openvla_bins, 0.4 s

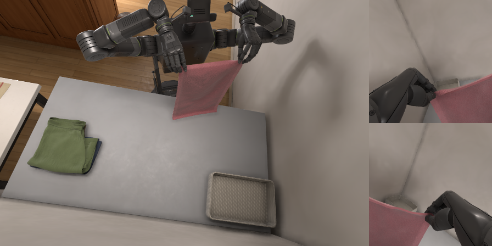R -7 -218 714, 28 72 64, 20 61 -77, 0, tips 15 41 124, 22 52 126, 2 49 124, -13 47 122, -27 49 109. L 242 -270 765, -22 82 53, -35 -57 74, 0, tips 15 -41 124, 22 -51 126, 3 -51 126, -12 -47 122, -28 -49 109. Base. Camera 1039, 12 -37 -92

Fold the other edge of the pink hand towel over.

135 150 116 132 126 129 0 128 128 128 128 128 128 128 128 128 128 128 128 128 128 128 134 151 118 131 129 128 0 128 128 128 128 128 128 128 128 128 128 128 128 128 128 128 128 128 128
